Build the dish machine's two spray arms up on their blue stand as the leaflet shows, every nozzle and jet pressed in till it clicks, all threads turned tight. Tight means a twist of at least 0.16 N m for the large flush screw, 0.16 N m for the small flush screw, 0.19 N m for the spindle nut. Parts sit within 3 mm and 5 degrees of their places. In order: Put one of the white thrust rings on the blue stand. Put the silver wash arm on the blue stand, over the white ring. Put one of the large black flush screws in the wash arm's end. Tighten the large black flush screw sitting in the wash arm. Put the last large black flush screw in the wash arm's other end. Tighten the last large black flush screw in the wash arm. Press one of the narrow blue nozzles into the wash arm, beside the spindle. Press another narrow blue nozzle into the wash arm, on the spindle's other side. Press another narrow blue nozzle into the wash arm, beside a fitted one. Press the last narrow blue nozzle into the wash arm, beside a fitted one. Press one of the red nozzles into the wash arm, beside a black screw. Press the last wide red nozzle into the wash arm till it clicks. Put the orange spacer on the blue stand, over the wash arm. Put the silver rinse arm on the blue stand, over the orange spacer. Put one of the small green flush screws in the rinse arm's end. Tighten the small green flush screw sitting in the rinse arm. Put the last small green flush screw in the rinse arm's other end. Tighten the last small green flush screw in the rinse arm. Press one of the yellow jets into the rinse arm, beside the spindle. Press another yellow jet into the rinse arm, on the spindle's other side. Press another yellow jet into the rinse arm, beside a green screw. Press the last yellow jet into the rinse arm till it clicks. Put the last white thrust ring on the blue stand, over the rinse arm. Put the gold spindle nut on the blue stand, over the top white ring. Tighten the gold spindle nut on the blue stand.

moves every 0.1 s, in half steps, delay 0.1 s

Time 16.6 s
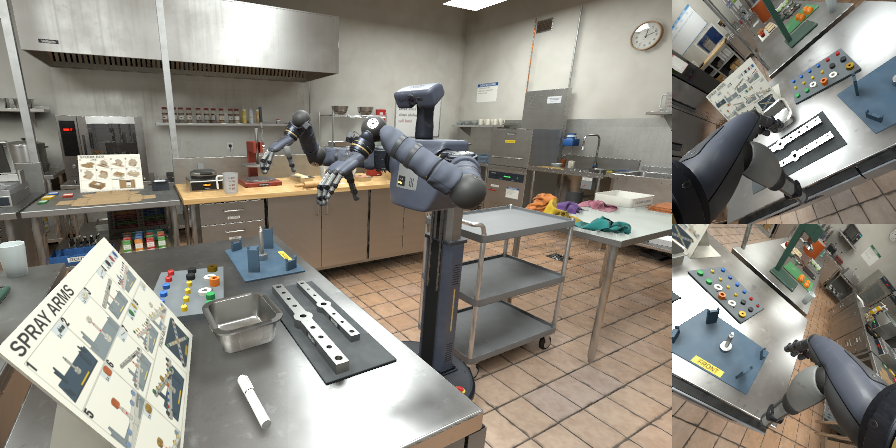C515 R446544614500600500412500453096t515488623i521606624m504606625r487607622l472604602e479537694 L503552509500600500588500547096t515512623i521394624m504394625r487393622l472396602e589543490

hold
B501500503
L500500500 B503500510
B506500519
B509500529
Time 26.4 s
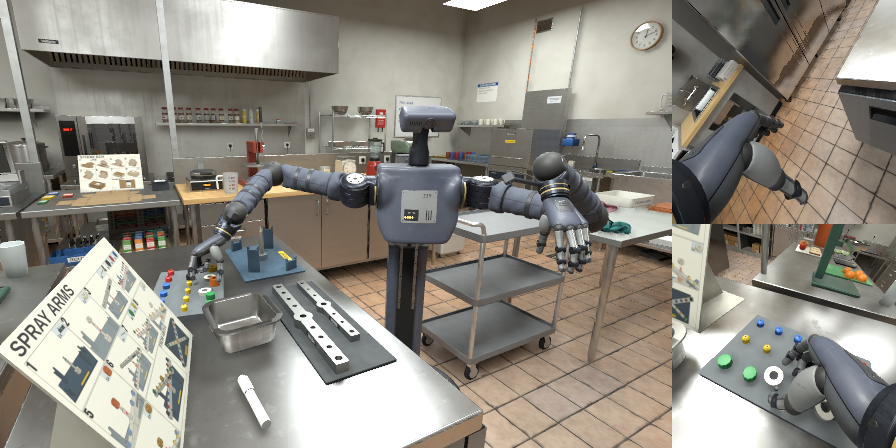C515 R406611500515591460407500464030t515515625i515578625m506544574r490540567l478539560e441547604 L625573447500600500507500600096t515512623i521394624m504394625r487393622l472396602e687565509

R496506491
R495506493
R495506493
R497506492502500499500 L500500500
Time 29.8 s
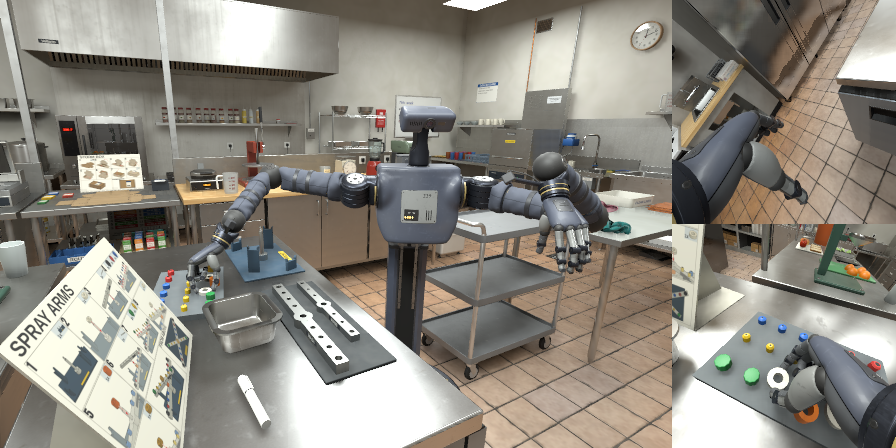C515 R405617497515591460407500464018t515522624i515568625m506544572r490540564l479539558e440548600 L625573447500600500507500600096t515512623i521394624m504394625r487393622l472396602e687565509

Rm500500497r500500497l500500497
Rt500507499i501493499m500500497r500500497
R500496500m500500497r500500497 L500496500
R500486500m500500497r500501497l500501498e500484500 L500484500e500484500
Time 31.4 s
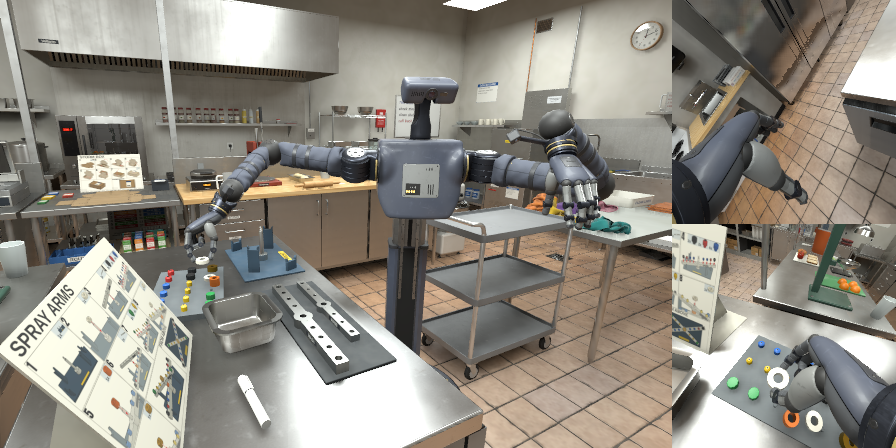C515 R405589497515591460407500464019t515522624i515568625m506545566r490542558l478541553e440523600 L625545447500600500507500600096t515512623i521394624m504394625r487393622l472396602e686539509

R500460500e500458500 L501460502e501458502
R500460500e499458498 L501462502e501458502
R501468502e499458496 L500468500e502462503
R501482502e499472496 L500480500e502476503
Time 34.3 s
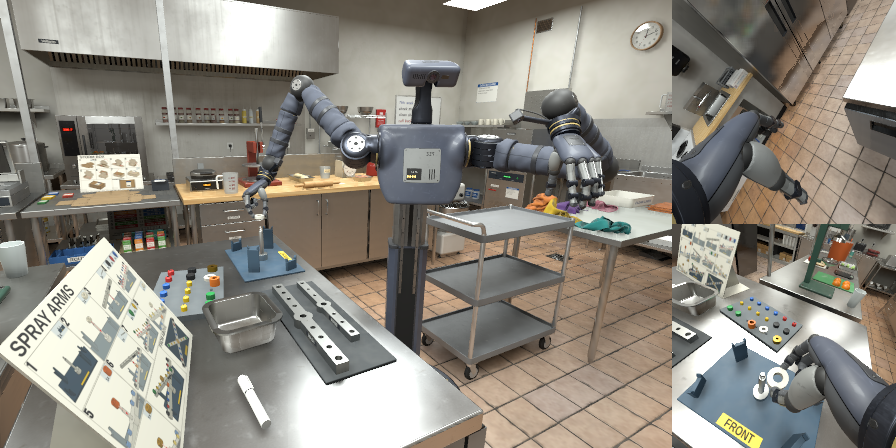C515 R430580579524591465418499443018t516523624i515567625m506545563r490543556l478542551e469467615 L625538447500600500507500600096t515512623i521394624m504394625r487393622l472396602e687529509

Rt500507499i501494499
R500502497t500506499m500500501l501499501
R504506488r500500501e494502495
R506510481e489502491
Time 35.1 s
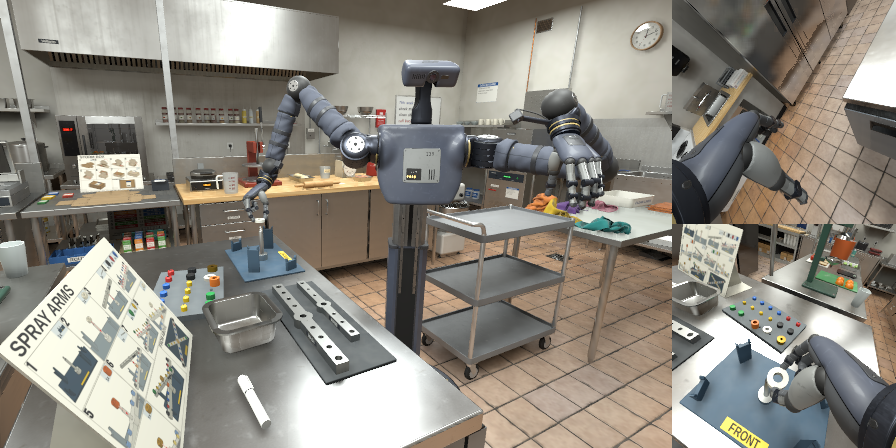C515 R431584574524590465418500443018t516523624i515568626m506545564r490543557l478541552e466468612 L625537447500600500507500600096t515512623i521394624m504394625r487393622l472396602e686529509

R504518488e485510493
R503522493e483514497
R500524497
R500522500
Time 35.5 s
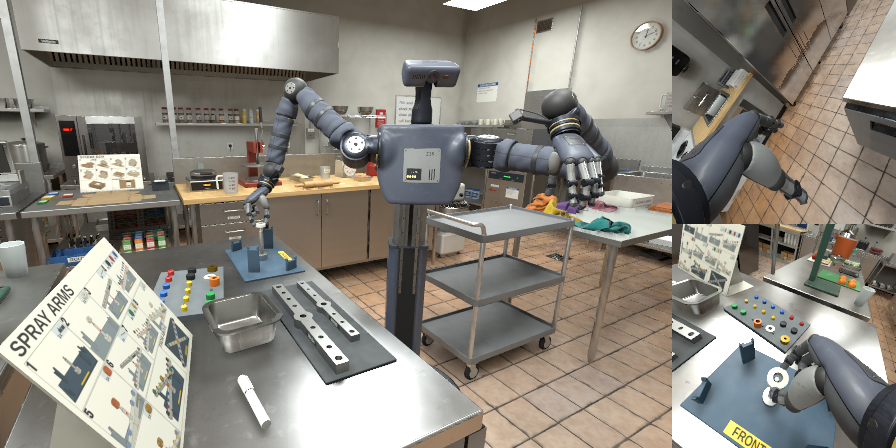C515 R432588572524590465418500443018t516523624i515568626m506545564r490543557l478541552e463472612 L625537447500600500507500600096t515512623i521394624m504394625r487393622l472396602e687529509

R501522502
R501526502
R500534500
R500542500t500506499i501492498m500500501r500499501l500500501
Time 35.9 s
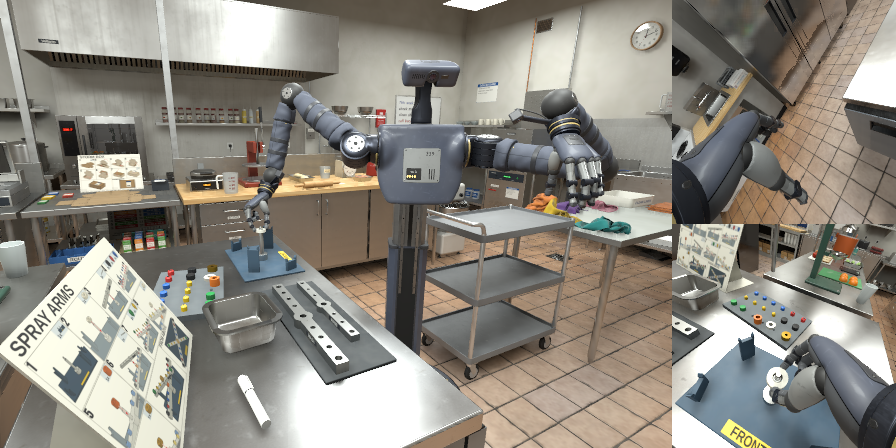C515 R432593572524590464418499443015t516526624i515567625m506545564r490543557l478541552e459477613 L625537447500600500507500600096t515512623i521394624m504394625r487393622l472396602e687529509

R502550499
R503554500t500505499i501491498 L500500500
R503556500
R503554500t498504499i501491498l501500500
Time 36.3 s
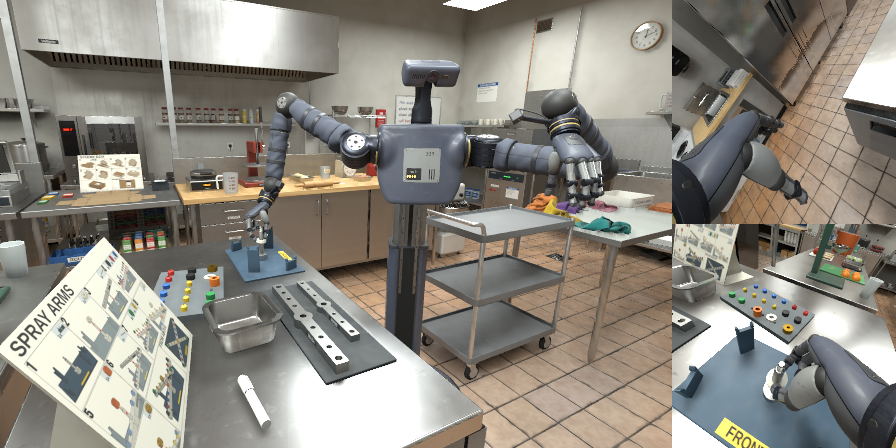C515 R432605572524590464418500443012t517529623i515566625m506545565r490542558l478541553e454486614 L625538447500600500507500600096t515512623i521394624m504394625r487393622l472396602e687529509

R503548500t498505499i501490497
R503534500t499506499i501489497
R503516500t500508498i502487497r500501499
Rt499509498i502487497m500500499l500500499
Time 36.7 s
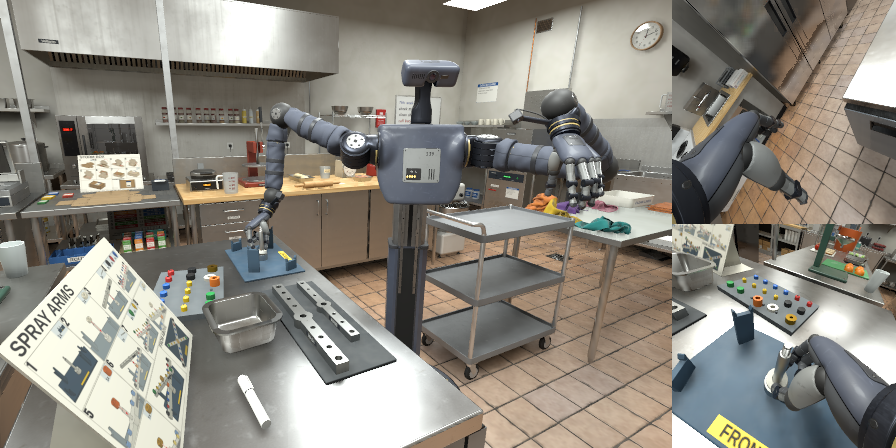C515 R432611572524590464418499443011t518529623i515566625m507545565r490542558l478541553e450492613 L625537447500600500507500600096t515512623i521394624m504394625r487393622l472396602e687529509

Rt498509498i502485496r500501498
hold
R497502500
hold
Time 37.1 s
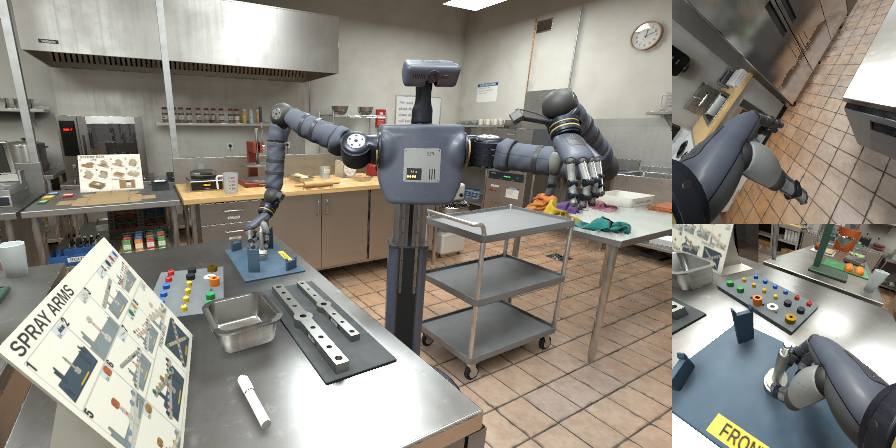C515 R431611572524590465418500443011t518529623i515565625m507545564r490543557l478541552e450492613 L625538447500600500507500600096t515512623i521394624m504394625r487393622l472396602e687529509

hold
hold
R500500500500500500500
hold
hold
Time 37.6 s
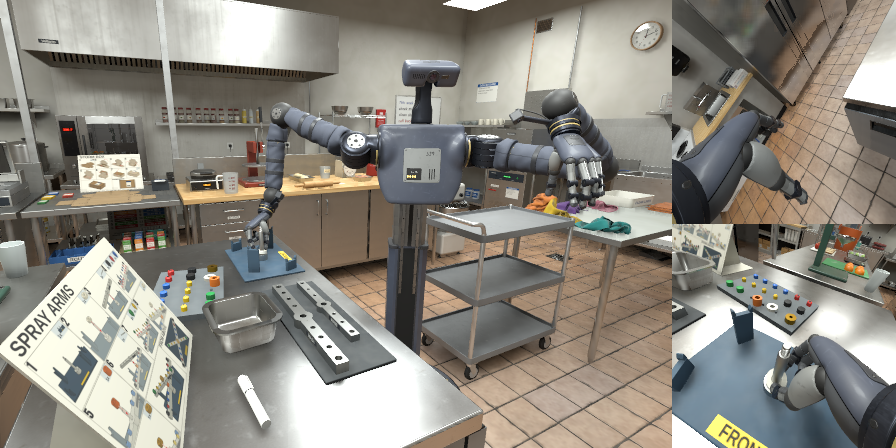C515 R431611572524590465418500443011t518528624i515564625m507544564r490543556l478541552e450492613 L625538447500600500507500600096t515512623i521394624m504394625r487393622l472396602e687529509

Rt498512497i502486496m500501499l500501499
R500500500500500500500
hold
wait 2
R503506500t498511497i502487496
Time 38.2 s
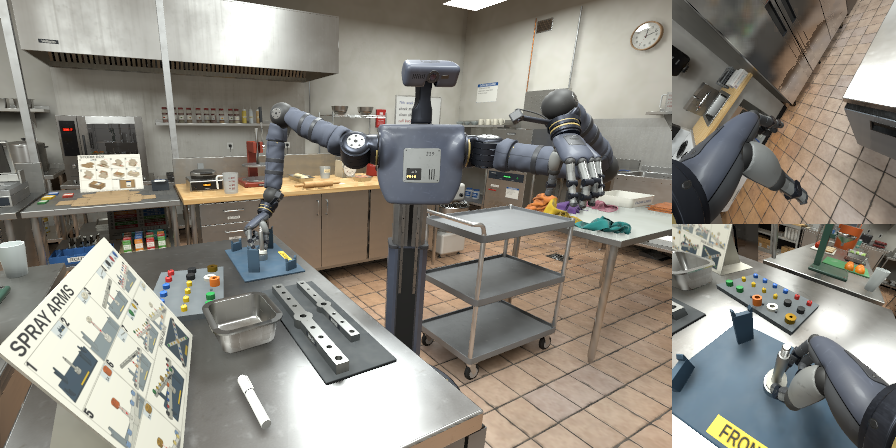C515 R431611572525590465418501443012t517528624i515564625m507545563r490543556l478542551e450492613 L625538447500600500507500600096t515512623i521394624m504394625r487393622l472396602e687529509

R506510501500502500500t499505499i501494499
Rt500499500i500501500
R503510500502502499500t500497500i500501500
Rt499495500i500501499
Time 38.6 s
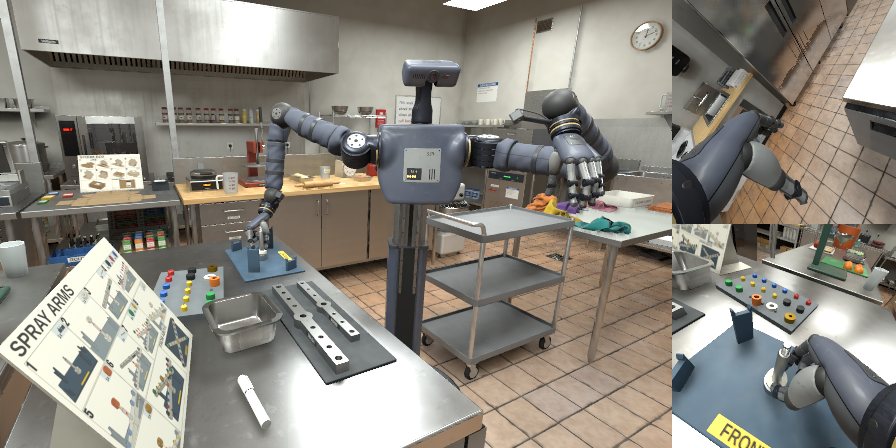C515 R432611573524591465417501445012t519530623i515568626m507545563r490543556l478542551e450492613 L625538447500600500507500600096t515512623i521394624m504394625r487393622l472396602e687529509

R503504498500502500500t498493501i500502500
R503484498t497486502i500510500m500499504r500498502l500499501
R502460499t496482502i500513500m500499506r500499504l501498505
R500434500t497489501i500509500r500497505l501497505
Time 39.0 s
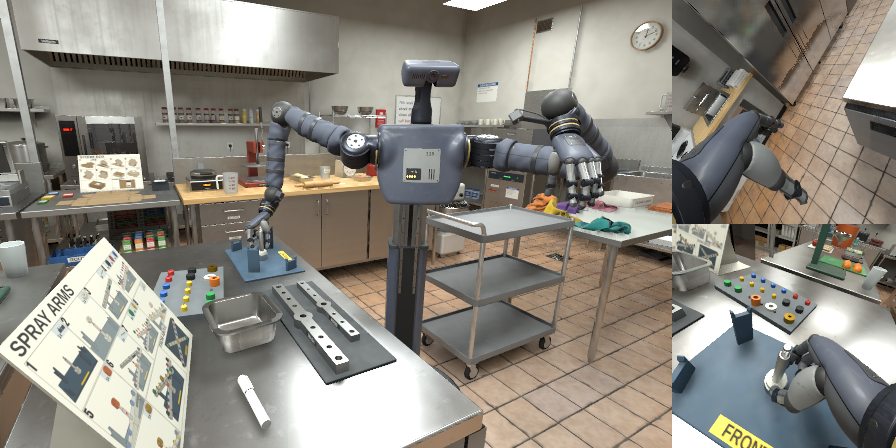C515 R432607572524591465416501445027t517518624i515576625m507544566r490541558l478541552e453488614 L625538447500600500507500600096t515512623i521394624m504394625r487393622l472396602e687529509

R501416502498498501500t498497500i500503500m500500506r500499507l501498505
R502408499m500500505l500500503
R502410499500498500500t500502500m500499505l500500503
R500420500500496500500i500499500r500500502
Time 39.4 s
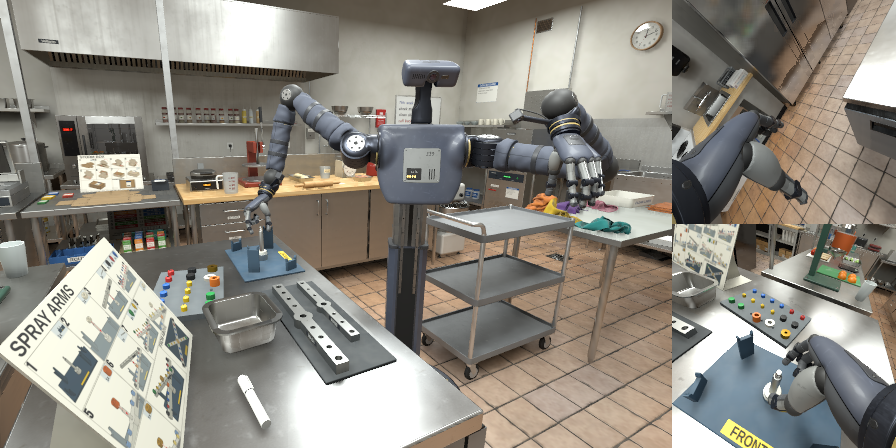C515 R432588572524591465417500444032t515515625i515579625m507544572r490540565l478540558e463471612 L625537447500600500507500600096t515512623i521394624m504394625r487393622l472396602e687529509

R499434498
R499462498r500500501l501500501
hold
hold
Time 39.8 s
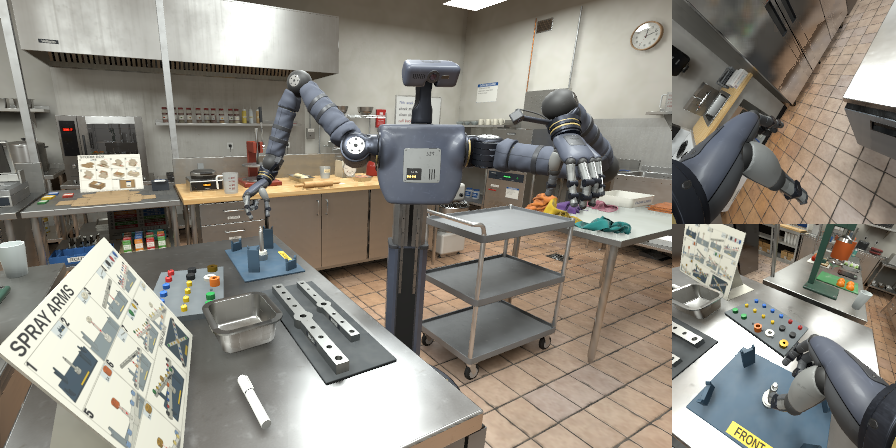C515 R432579572524591466418500443031t515515625i515578625m507543574r490540566l479539559e468464608 L625538447500600500507500600096t515512623i521394624m504394625r487393622l472396602e687529509

hold
hold
hold
Rt500497501i501504501m499500505
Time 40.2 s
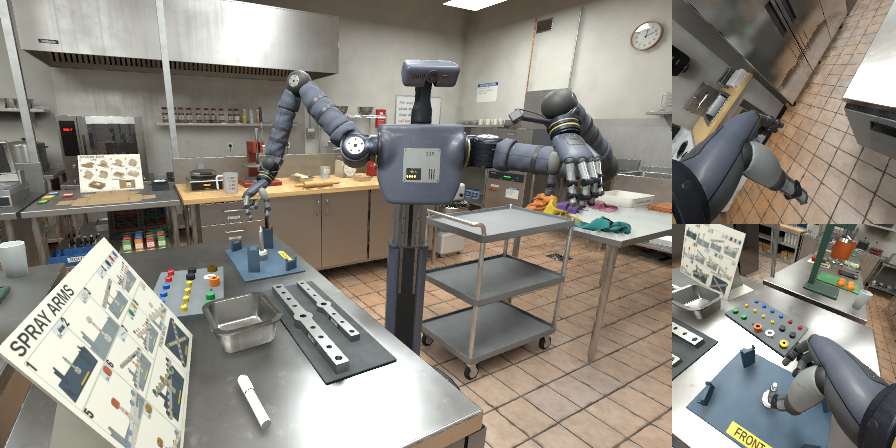C515 R432579572524591465418500443031t515515625i515578625m507543574r490540566l479539559e468464608 L625538447500600500507500600096t515512623i521394624m504394625r487393622l472396602e687529509

Rt500489501i503513501m499502521
Rt500480500i506522500m498522542
Rt500477498i506521498m500555545
Rt500483497i506512498m501554530
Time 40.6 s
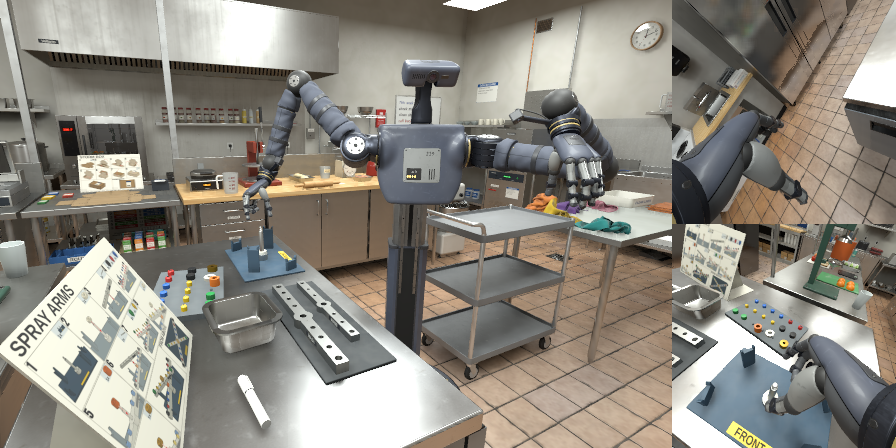C515 R432579572524591465418500443069t515497625i520599626m504562615r490540566l479539559e468464608 L625538447500600500507500600096t515512623i521394624m504394625r487393622l472396602e687529509

Ri504507498m502543510
Rm501519500
hold
hold
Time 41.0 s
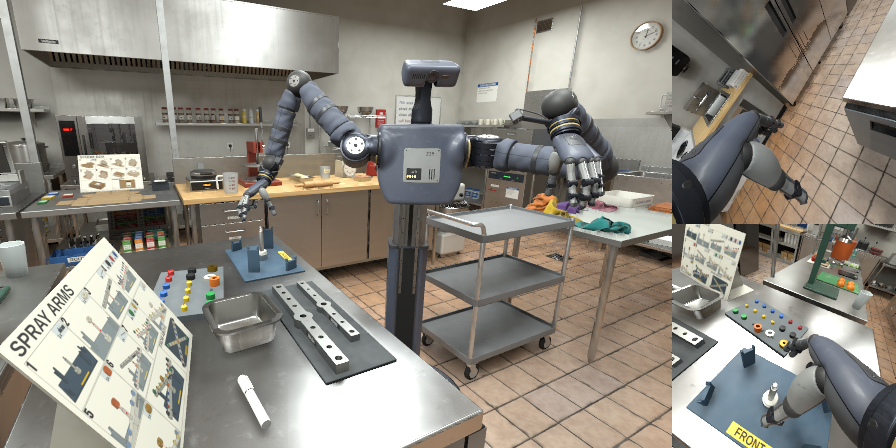C515 R432579572524591465418500443096t515488623i524605624m506605625r490540566l479539559e468464608 L625538447500600500507500600096t515512623i521394624m504394625r487393622l472396602e687529509

R492496489501490502500t500506501i500496501m500497500
R485490471502480503500t500516501i500485501m500489500
R479486459503474505500t500517501i500484501m500488500
R476484451506468505500t500514500i500487500m500488500
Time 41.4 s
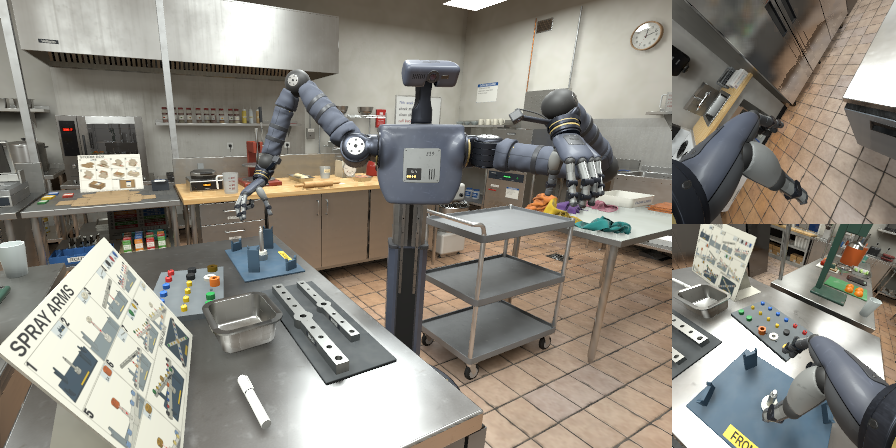C515 R429577567526592470426500433078t515501624i524593625m506597625r490540566l479539559e466464603 L625537447500600500507500600096t515512623i521394624m504394625r487393622l472396602e687529509

R473484448506466505500t500507500m500488500
R474486445505464507500t500505500i500494500m500495500
R478488444505464507500m500495500
R479492446505464507500t500504500i500499500m501500500
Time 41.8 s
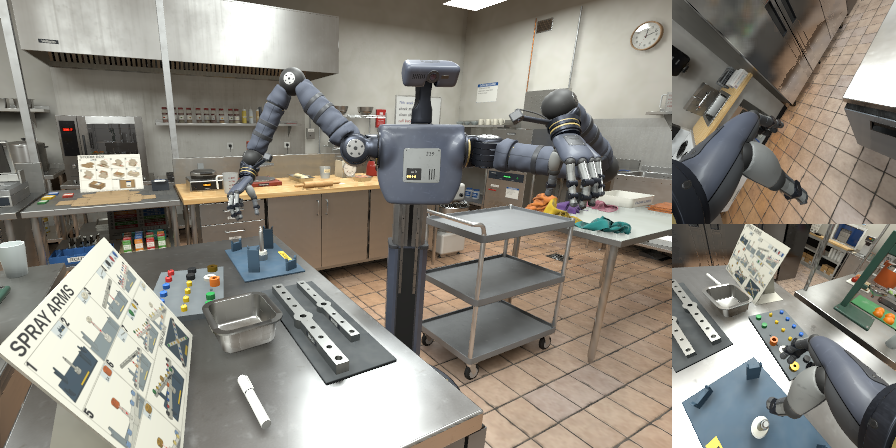C515 R424575555529594482447500415062t515509624i524585625m506587625r490540566l479539559e462464592 L625538447500600500507500600096t515512623i521394624m504394625r487393622l472396602e687529509

R480496443503464508500t501508500i500498500m500497500r500500498l500500499
R483498441503464508500t500500501i500499500r500500501l500500501
R486498441501464509500t500498500i500499500r500500501
R489500442501466509500r500500501l500500501
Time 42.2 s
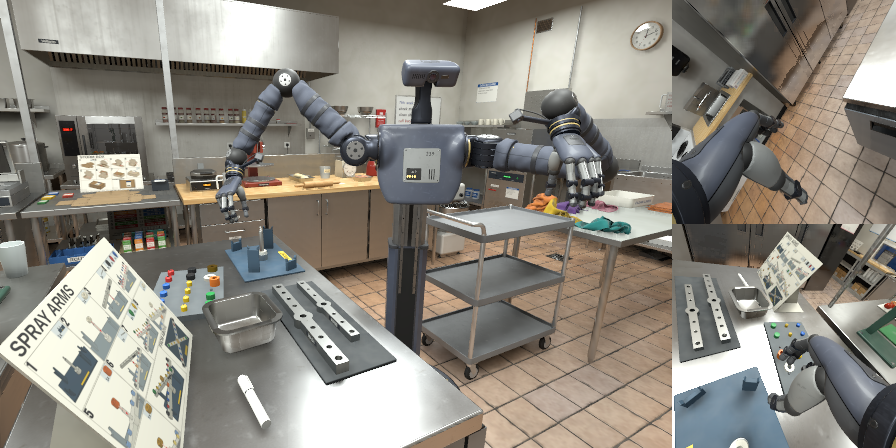C515 R421574541526596493475500403058t515511625i524584625m506585625r490540566l479539560e458467584 L625538447500600500507500600096t515512623i521394624m504394625r487393622l472396602e687529509

R490500444501466509500m500499500
R492500442500464507500
R493498441500464507500
R496500442500464510500
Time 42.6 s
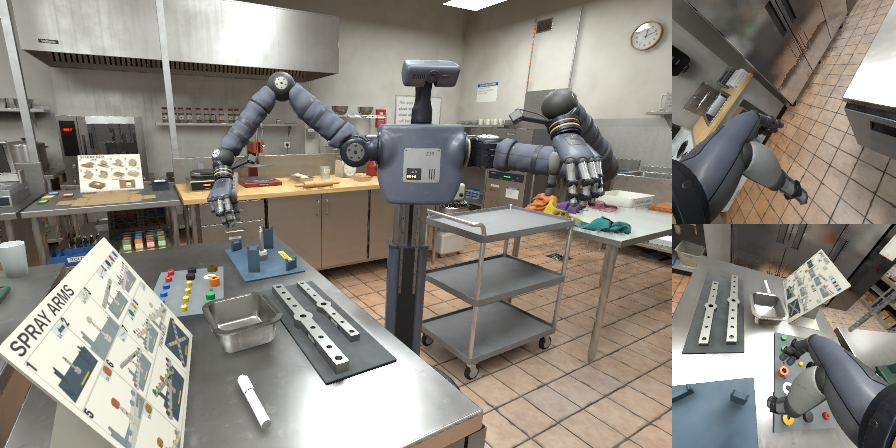C515 R419574530522598500499500400059t515510624i524584625m506584625r490540566l479539560e454471576 L625538447500600500507500600096t515512623i521394624m504394625r487393622l472396602e687529509

R499500442499464508500
R504498443499464508500
R507498444499464508500
R509498443496464508500
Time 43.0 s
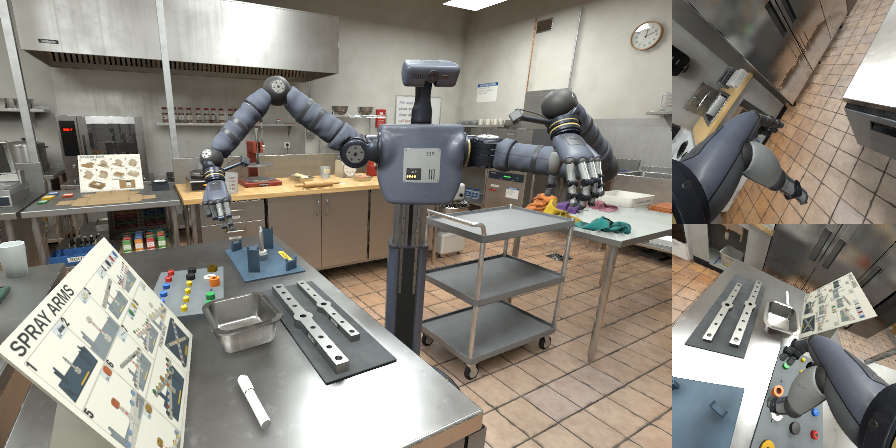C515 R420574518515599504527500404059t515510624i524584625m506584625r490540566l479539560e452474569 L625538447500600500507500600096t515512623i521394624m504394625r487393622l472396602e687529509

R511500446496466508500e493516466
R517500447496466508500
R523500450496464508500
R527500452496464508500
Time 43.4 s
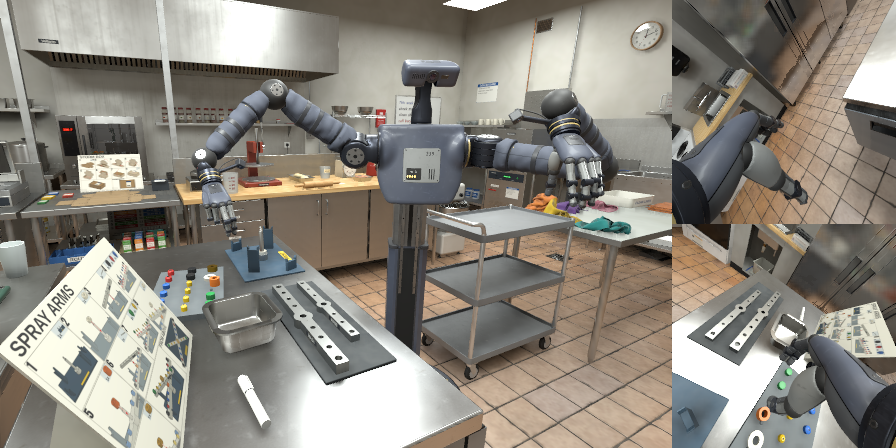C515 R425574505507600504555500416059t515510624i524584625m506584625r490540566l479539560e451478562 L625538447500600500507500600096t515512623i521394624m504394625r487393622l472396602e687529509

R531498454495464506500
R537498455495464506500
R538498456493464507500
R539500458492464506500
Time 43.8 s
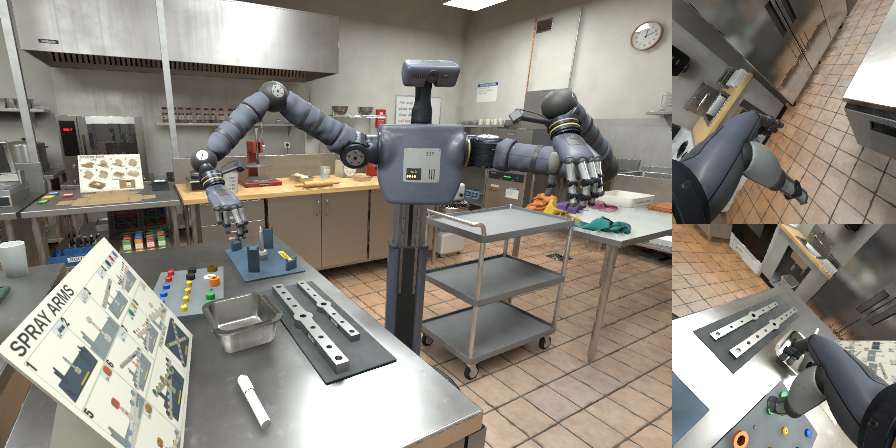C515 R433574495501600501576500435059t515510624i524584625m506584625r490540566l479539560e452479556 L625538447500600500507500600096t515512623i521394624m504394625r487393622l472396602e687529509

R540500460493464505500
R541500461493466505500
R543500460492466503500
R544498462492464503500
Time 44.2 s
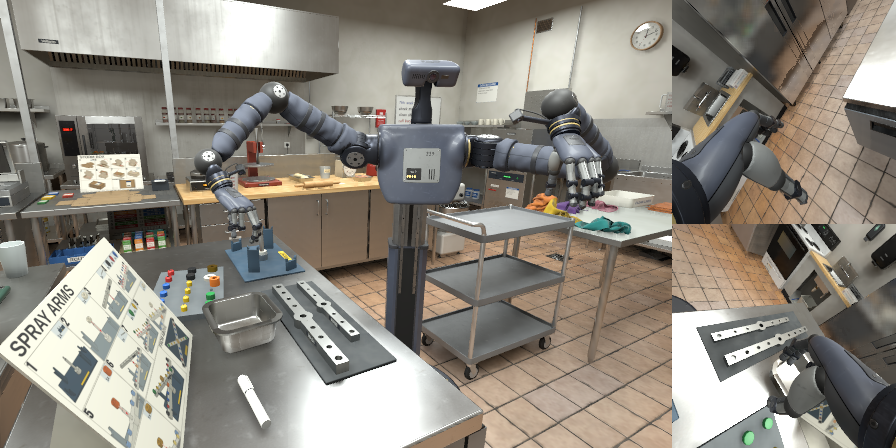C515 R442574486499600496590499457059t515510624i524584625m506584625r490540566l479539560e453481550 L625538447500600500507500600096t515512623i521394624m504394625r487393622l472396602e687529509

R544498465492464503500e513502466
R545500466492464503500
R545500466491464501500
R546500468491464501500
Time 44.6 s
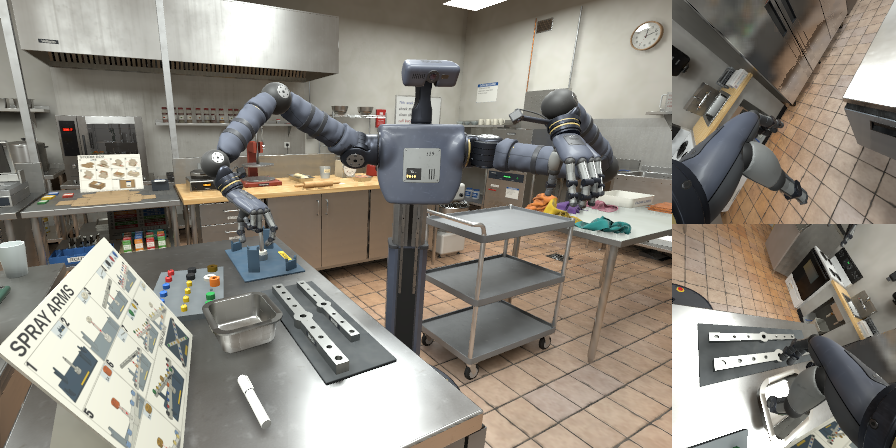C515 R451574480499600490598499481059t515510624i524584625m506584625r490540566l479539560e456482543 L625538447500600500507500600096t515512623i521394624m504394625r487393622l472396602e687529509

R548500471491464501500e503512481
R549500476490464500500e500514486
R548500478490466500500e505510482
R551500482492464499500e505510482
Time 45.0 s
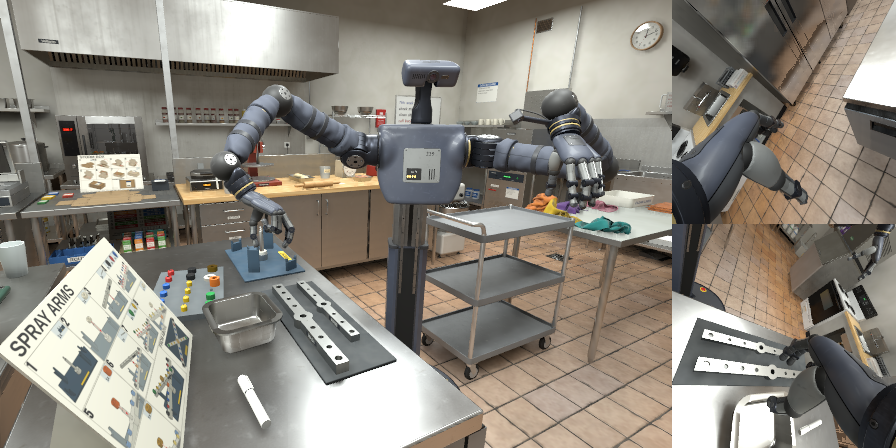C515 R462574474502599483600499508059t515510624i524584625m506584625r490540566l479539560e457484538 L625538447500600500507500600096t515512623i521394624m504394625r487393622l472396602e687529509

R553498485492464499500e499512488
R550500487492466499500e502508489
R543500492493470497500
R535500495494476499500
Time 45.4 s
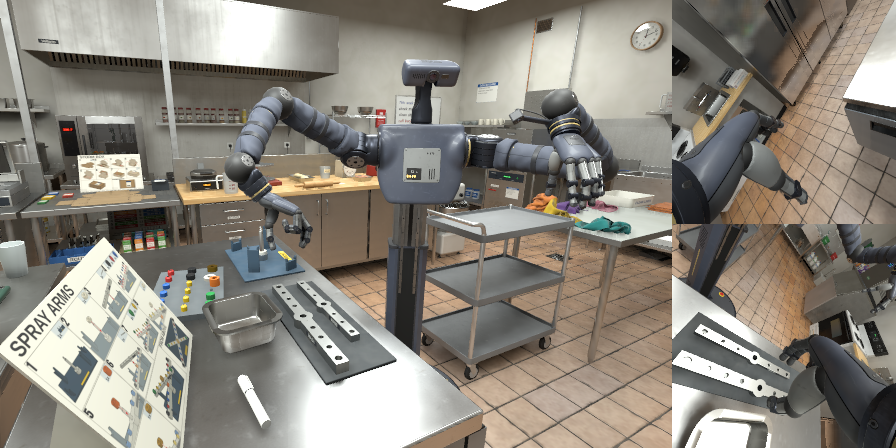C515 R473574472508597479594499533059t515510624i524584625m506584625r490540566l479539560e458486535 L625538447500600500507500600096t515512623i521394624m504394625r487393622l472396602e687529509

R519500496497488500500
hold
R500500500
hold
hold
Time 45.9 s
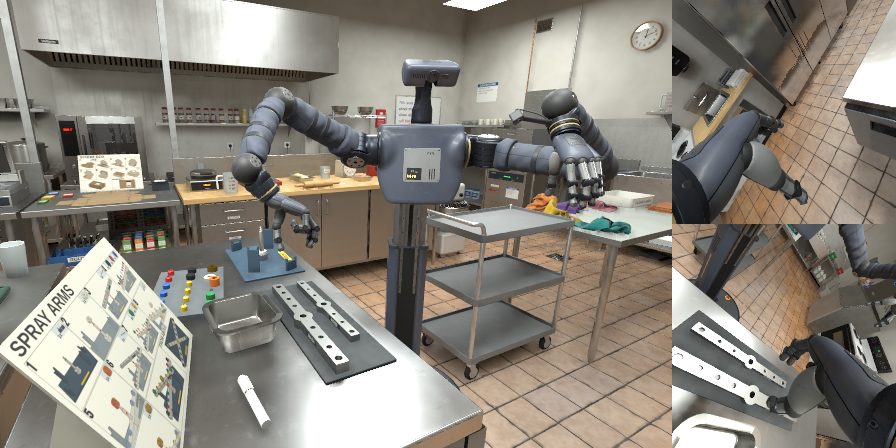C515 R476574471510597478592500539059t515510624i524584625m506584625r490540566l479539560e459486534 L625538447500600500507500600096t515512623i521394624m504394625r487393622l472396602e687529509

R500506500e501508502 L500506500e500508500
R500518500e501520502 L500520500e500520500
R500532500e500532500 L500532500e500534500
R500544500e499540498 L500542500e501542502
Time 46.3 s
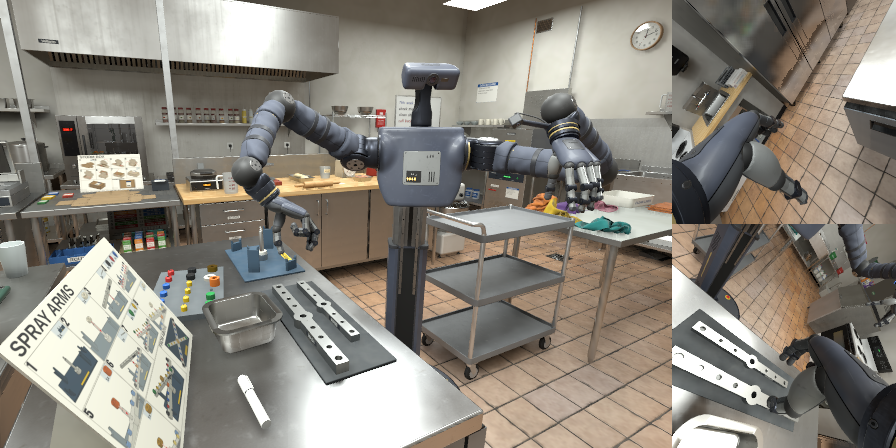C515 R476578471510597478592500538059t515510624i524584625m506584625r490540566l479539560e459490534 L625542447500600500507500600096t515512623i521394624m504394625r487393622l472396602e687533509

R500550500e499546498 L500550500e502546503
R500548500e499546498 L500548500e501546502
R500542500e500542500 L500542500e500542500
R500542500e500540500 L501542502e501542502
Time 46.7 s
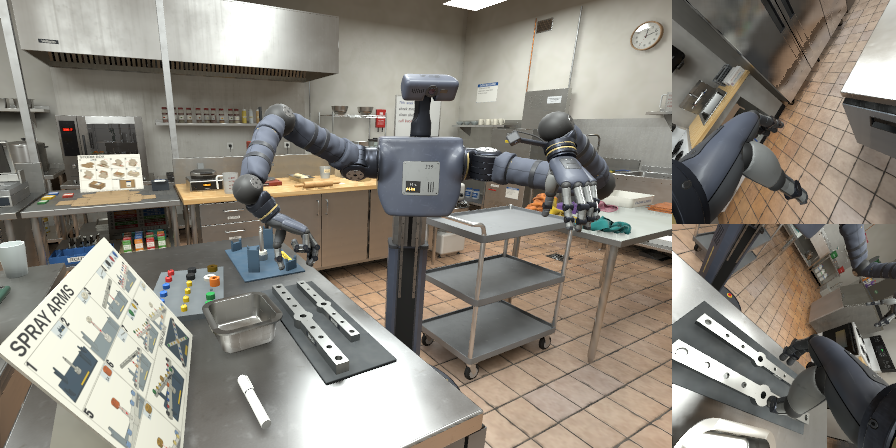C515 R476589471510597478592499538059t515510624i524584625m506584625r490540566l479539560e459500533 L625552447500600500507500600096t515512623i521394624m504394625r487393622l472396602e687543509

R500538500e500538500 L501540502e501540502
R500534500e500536503 L500534500e500536500
R501534502e500536503 L500534500e499536498
R501540502e500538500 L500540500e500538500
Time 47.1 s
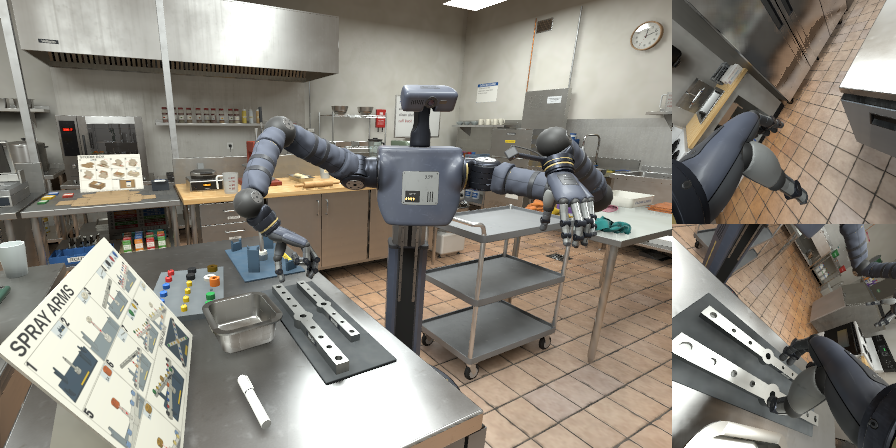C515 R476597471510597478592500538059t515510624i524584625m506584625r490540566l479539560e459508534 L625561447500600500507500600096t515512623i521394624m504394625r487393622l472396602e687551509

R500538500e500538500 L500538500e500538500
R500536500e500536500 L500536500e500536500
R500534500e501536502 L500534500e500536500
R500534500e501536502 L501534502e499538498
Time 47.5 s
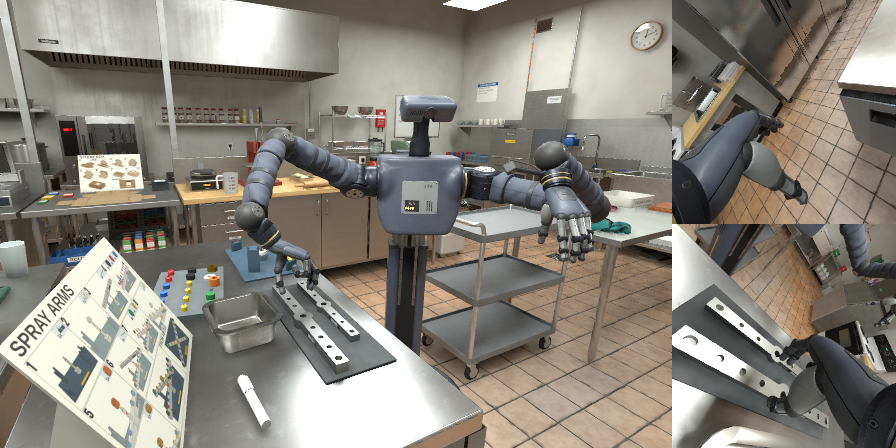C515 R476606471510597478592500538059t515510624i524584625m506584625r490540566l479539560e459516533 L625569447500600500507500600096t515512623i521394624m504394625r487393622l472396602e687560509

R500526500e501532504 L501526502e498534497
R500514500e501520504 L500514500
Re501506502
hold
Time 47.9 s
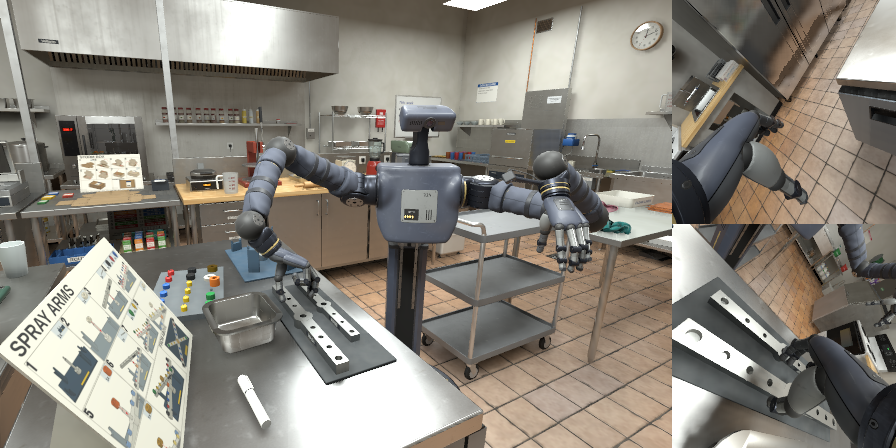C515 R476609471510597478592500538059t515510624i524584625m506584625r490540566l479539560e459521534 L625572447500600500507500600096t515512623i521394624m504394625r487393622l472396602e686564509

hold
hold
R500502497
R506504481e501514487
R515506462e504524475
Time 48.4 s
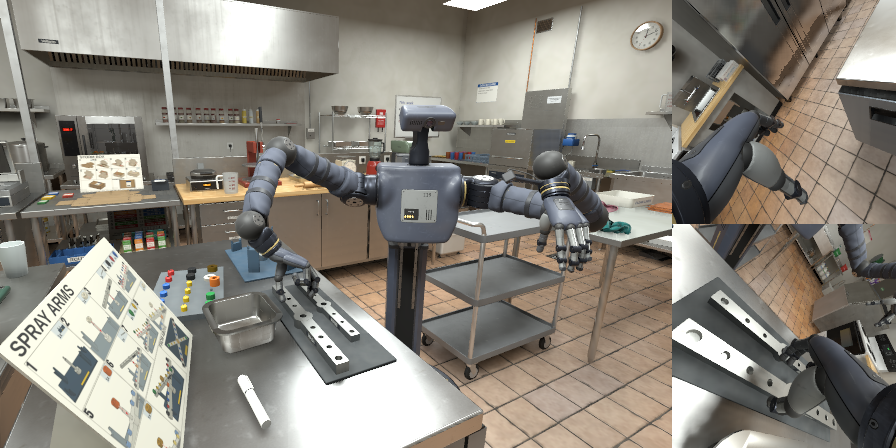C515 R476609470510597478592500538059t515510624i524584625m506584625r490540566l479539560e459522533 L625573447500600500507500600096t515512623i521394624m504394625r487393622l472396602e686564509

R518508453e513524466
R520510452498500501500
R518516456
R515524465
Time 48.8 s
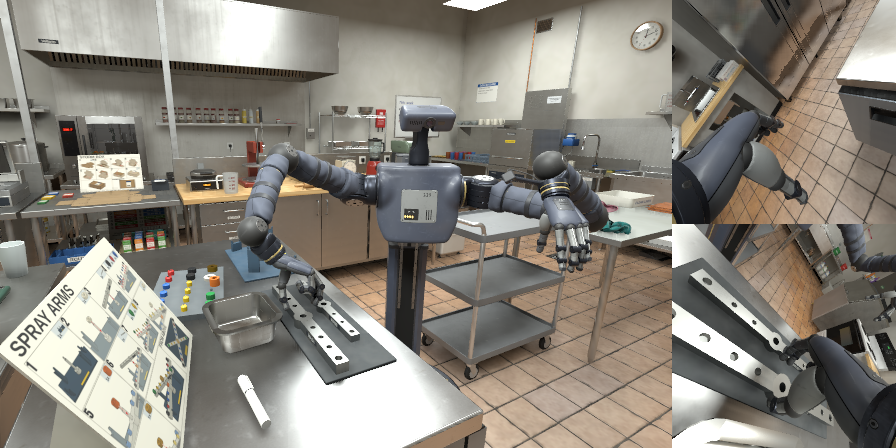C515 R480611460509597478592500538059t515510624i524584625m506584625r490540566l479539560e464527525 L625573447500600500507500600096t515512623i521394624m504394625r487393622l472396602e686564509

R508530480 L498500501
R501532494
R500520500
hold
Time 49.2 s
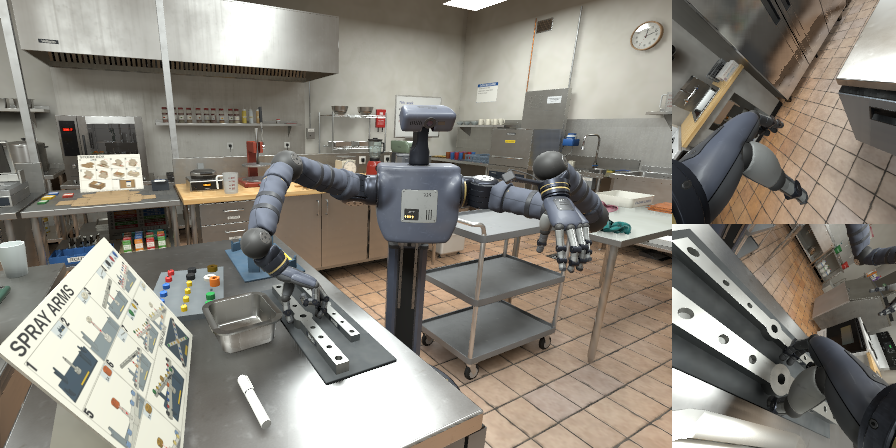C515 R482618457509597478592500538059t515510624i524584625m506584625r490540566l479539560e465531521 L625573447500600500507500600096t515512623i521394624m504394625r487393622l472396602e686564509

R501500502
hold
Rt500505500i500496500m500496500
Rt500506500i500495500m500495500
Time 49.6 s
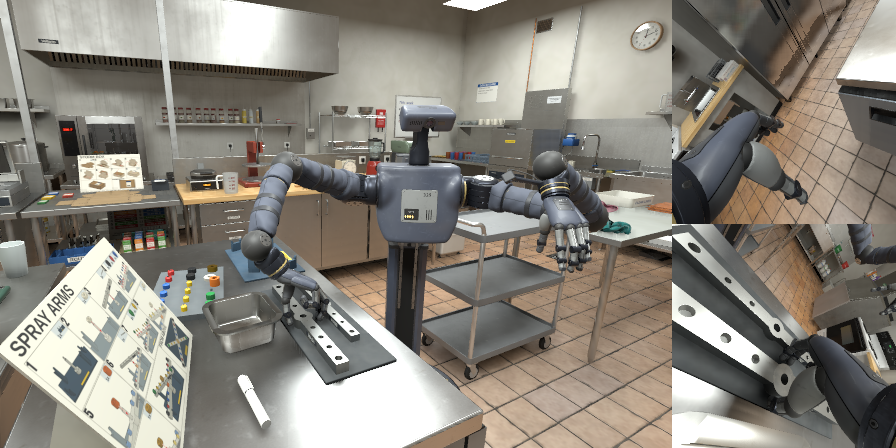C515 R482618457509597477592500538059t515510624i524584625m506584625r490540566l479539560e465531521 L625573447500600500507500600096t515512623i521394624m504394625r487393622l472396602e686564509

Ri500495500m500495500
Rt500499500i500495500m500495500
Rt500499500i500495500m500495500
Ri500495500m500495500
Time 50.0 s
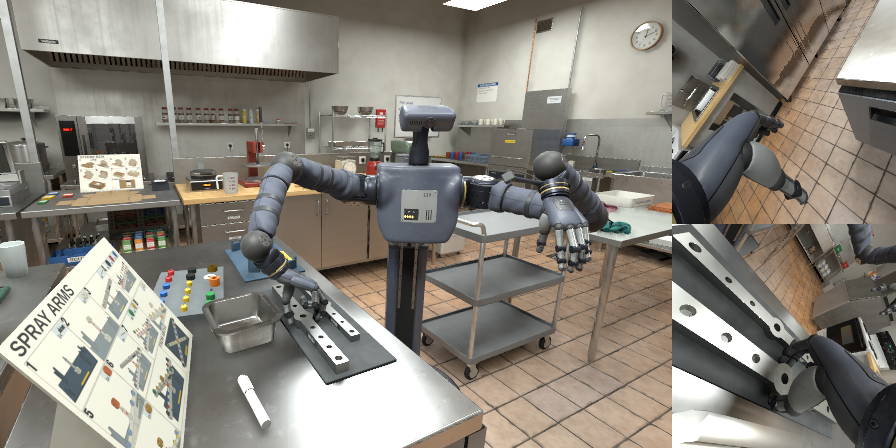C515 R482618457509597477592500538049t515513624i524576625m506577625r490540566l479539560e465531521 L625573447500600500507500600096t515512623i521394624m504394625r487393622l472396602e686564509

Ri500495500m500495500
Ri500495500m500495500
Ri500496500m500495500
Ri500495500m500495500
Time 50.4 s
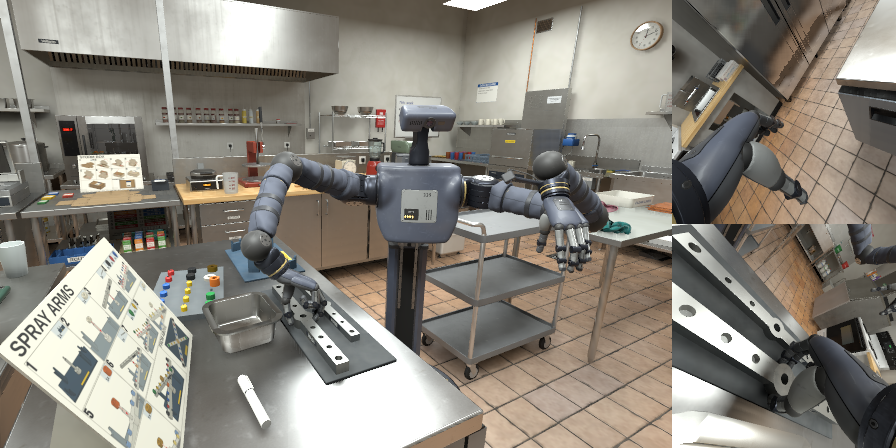C515 R482618457509597478592500538043t515512624i524571625m506570625r490540566l479539560e465531521 L625573447500600500507500600096t515512623i521394624m504394625r487393622l472396602e686564509

Ri500501500m500498500
Rt501515499i499495499m500495498r500500499l500500499
Rt502529495i498489497m500489496r500500497l500500497
Rt503538490i498482495m499484493l501500497
Rt502535490r500500497
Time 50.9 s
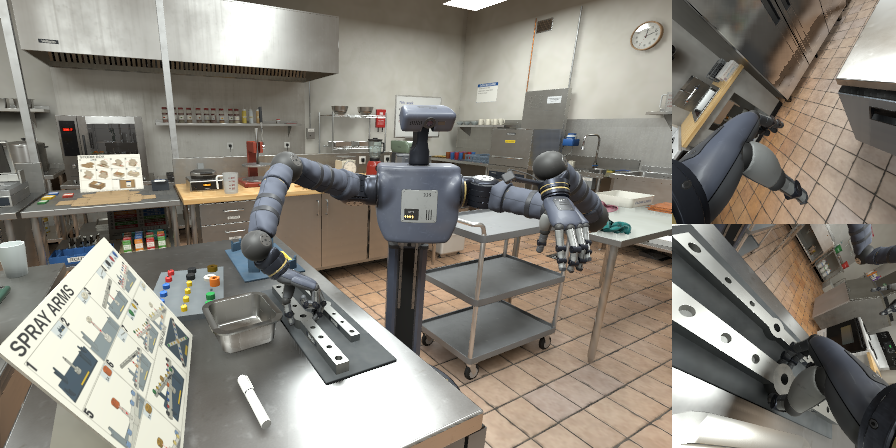C515 R482618457509597477592500538039t515516624i523570625m506569625r490540565l478539558e465531521 L625573447500600500507500600096t515512623i521394624m504394625r487393622l472396602e686564509

Rt502536489i498480494m499481492r500500497l501501497
hold
Rr500500497
Rr500500497l500500498
hold
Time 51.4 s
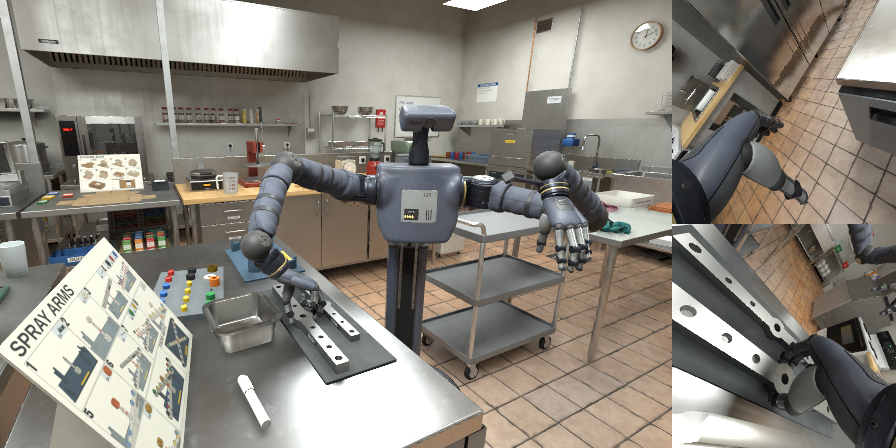C515 R482618457509597477592500538038t515516624i524569625m505569625r490540560l479540554e465531521 L625573447500600500507500600096t515512623i521394624m504394625r487393622l472396602e686564509

Rr500501497l500500498
hold
R502500499
Rr500501499l500501499
hold
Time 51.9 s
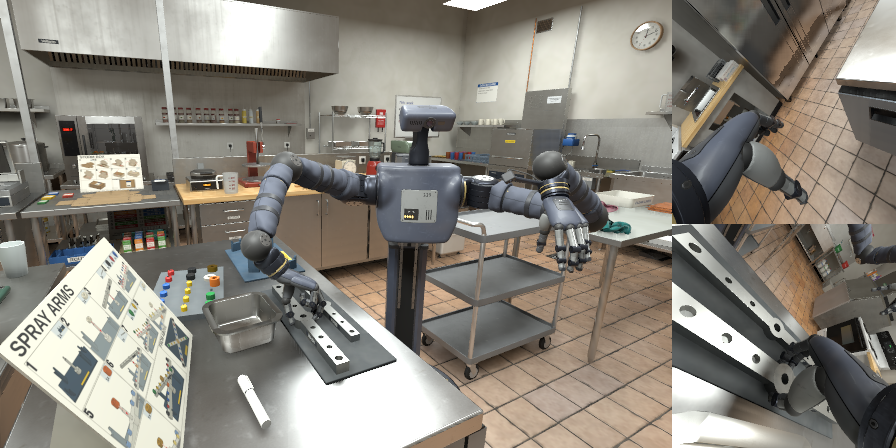C515 R482618457509597477592500538038t515516624i524569625m505569625r490542557l478541552e465531521 L625573447500600500507500600096t515512623i521394624m504394625r487393622l472396602e686564509

hold
R502496499m500482493r499501499l500501499 L500498500
R502490499e500492500 L500490500e501488502
R500478500e500480500 L500480500e501478502
R501466502e498468501 L501470502e501470502
R502456503e498460501 L502460503e500462500
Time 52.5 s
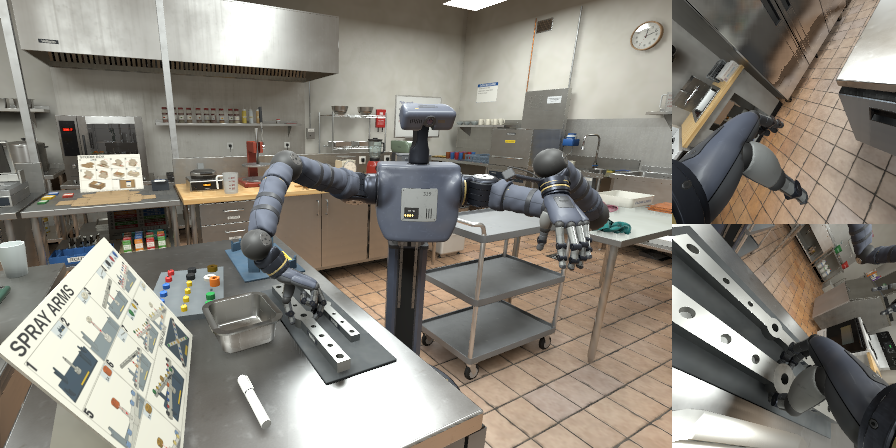C515 R482615456509597478592500538038t515516624i524569625m505569625r490542556l478542551e465527521 L625570446500600500507500600096t515512623i521394624m504394625r487393622l472396602e686560509

R500444503e500452503 L502452503e500456500
R498440501e501450504 L501448502e499454498
R501448502e500454503 L501454502e499458498
R501456502e500458500 L501460502e500462500
